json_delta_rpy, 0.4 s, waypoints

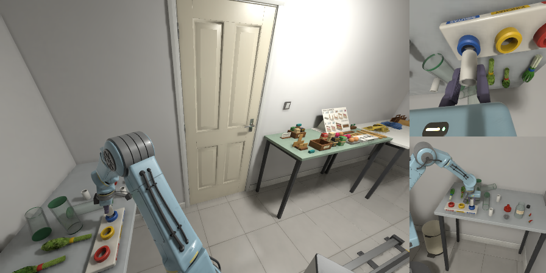R 599 -5 959, 14 19 -97, -83 56 0, 28. Base. Camera -11 107 1541, 49 -76 -43, -84 -54 0

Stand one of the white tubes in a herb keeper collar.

{"arm": {"position": {"x": 1.5, "y": -0.3, "z": -25.1}, "grip": 0.33}}
